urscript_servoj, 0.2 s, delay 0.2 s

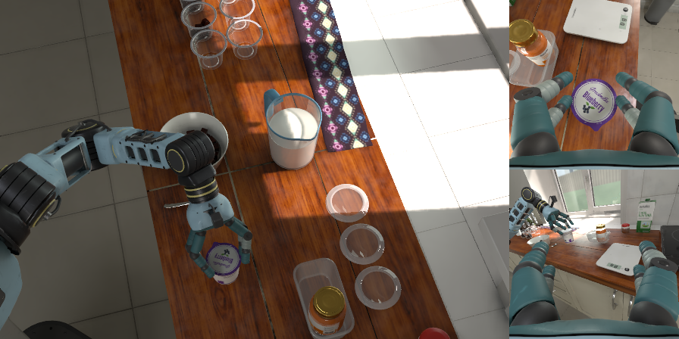R joints 5 16 -1 123 -91 71 -131, 435 -51 1062, 26 96 -7, 95 -27 -14, 112, tips 19 -66 131, 19 66 131, -19 66 131, -19 -66 131. L joints -25 44 49 129 86 -87 61, 390 370 1005, 54 -42 -73, -60 -80 1, 53, tips 19 35 131, 19 -35 131, -19 -39 131, -19 39 131. Torso joints 693. Camera 729 -31 2240, -27 42 -86, 86 51 -3
servoj([0.0806, 0.2740, -0.0258, 2.1553, -1.5814, 1.2375, -2.2899]) # right
rq_move(0) # right
set_thumb([0.019, -0.066, 0.131]) # right
set_index([0.019, 0.066, 0.131]) # right
set_middle([-0.019, 0.066, 0.131]) # right
set_ring([-0.019, -0.066, 0.131]) # right
servoj([-0.4427, 0.7654, 0.8501, 2.2567, 1.5026, -1.5176, 1.0725]) # left
rq_move(133) # left
set_thumb([0.019, 0.035, 0.131]) # left
set_index([0.019, -0.035, 0.131]) # left
set_middle([-0.019, -0.039, 0.131]) # left
set_ring([-0.019, 0.039, 0.131]) # left
set_torso([0.693])

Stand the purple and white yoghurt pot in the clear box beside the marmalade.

servoj([0.0800, 0.2746, -0.0250, 2.1572, -1.5804, 1.2382, -2.2893]) # right
servoj([-0.1453, 1.1061, 0.4933, 1.8006, 1.6377, -1.3615, 0.9255]) # left
rq_move(132) # left
set_middle([-0.019, -0.019, 0.128]) # left
set_ring([-0.019, 0.019, 0.128]) # left
